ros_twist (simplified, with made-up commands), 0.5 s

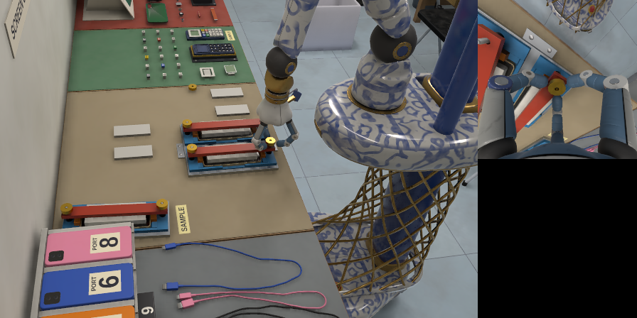R 358 47 50, 0 0 -100, -12 99 0, 34, tips 0 -25 132, 21 12 132, -22 12 132. Base. Camera 687 1029 892, -18 -73 -66, -98 19 7

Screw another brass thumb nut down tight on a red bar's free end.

twist: {linear: {x: -0.004, y: -0.001, z: -0.001}, angular: {x: 0.00, y: 0.00, z: 2.24}}
gripper: {position: 0.034}
thumb: {thumb_x: 0.000, thumb_y: 0.000, thumb_z: 0.000}
index: {index_x: 0.000, index_y: 0.000, index_z: 0.000}
middle: {middle_x: 0.000, middle_y: 0.000, middle_z: 0.000}
cmd_vel: {linear: {x: 0.000, y: 0.000}, angular: {z: 0.000}}
